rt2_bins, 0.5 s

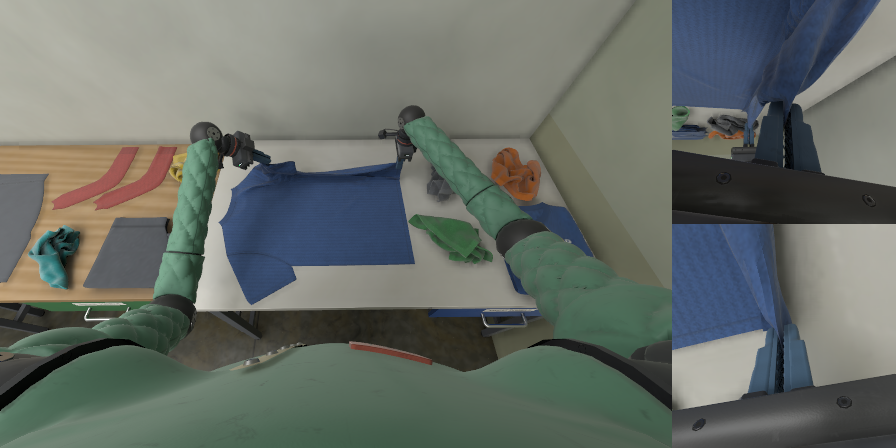R 885 -245 891, 0 0 -100, 100 -1 0, 3. L 820 243 986, 29 -64 -71, 96 21 21, 4. Base. Head 0 58. Camera 135 0 1675, 52 0 -85, 0 -100 0

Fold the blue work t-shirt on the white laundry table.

0 112 127 121 128 128 128 250 93 128 99 128 100 128 242 128 128 128 128 128
